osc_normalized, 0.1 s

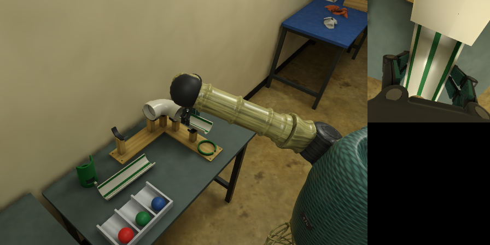R 409 -774 156, 3 10 -100, -73 -68 -8, 88. Base. Camera 733 379 1262, -17 -70 -69, -98 20 5

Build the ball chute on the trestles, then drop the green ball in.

[0.004, -0.001, -0.005, -0.012, -0.008, -0.007, -0.39, 0.000, 0.000, 0.000]
